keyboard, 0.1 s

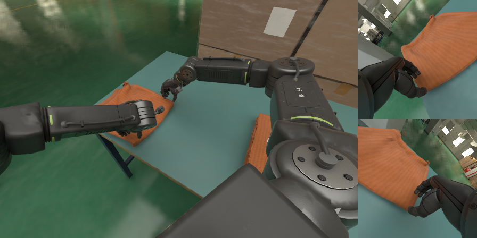R -43 490 534, 0 100 -1, -85 0 53, 34, tips 13 16 104, 18 63 106, 3 62 105, -11 62 102, -23 65 92. L -169 489 336, 0 100 0, 82 0 -58, 34, tips 12 -16 104, 17 -63 105, 3 -62 106, -10 -63 103, -23 -64 92. Base. Head -35 50. Camera 556, 0 77 64, 100 0 0

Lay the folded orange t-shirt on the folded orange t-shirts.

R> f7 L> f7 x1
